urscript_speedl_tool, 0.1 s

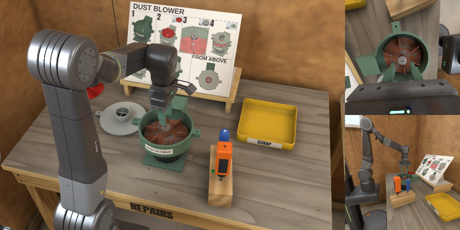R -44 815 816, 0 100 0, -35 0 -94, 40. Base. Camera 997, -2 70 71, 100 3 0

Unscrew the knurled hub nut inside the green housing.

speedl(in_tool([0.005, -0.006, 0.002, 0.07, 0.03, 1.56]), a=5)
rq_move(163)
set_base([0.000, 0.000, 0.00])
